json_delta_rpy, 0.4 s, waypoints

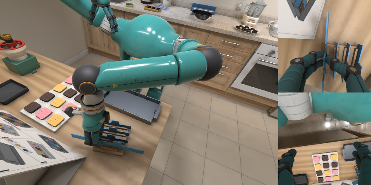R 226 -157 264, 0 0 -100, 0 100 0, 126, tips 0 -75 146, 12 74 147, -12 74 147. L 613 136 67, 9 5 -99, -92 -37 -10, 0, tips 0 8 145, 12 -7 146, -12 -7 146. Base. Camera 758 337 510, -65 -31 -69, -50 86 8

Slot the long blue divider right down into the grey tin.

{"right": {"position": {"x": -0.3, "y": -0.1, "z": 0.3}}, "left": {"position": {"x": -52.0, "y": -12.8, "z": 40.4}, "rotation": {"roll": -0.1, "pitch": -0.1, "yaw": -3.0}, "thumb": {"thumb_x": 0.0, "thumb_y": -14.2, "thumb_z": -7.8}, "index": {"index_x": 0.0, "index_y": 10.9, "index_z": -4.8}, "middle": {"middle_x": 0.0, "middle_y": 11.1, "middle_z": -5.1}}}
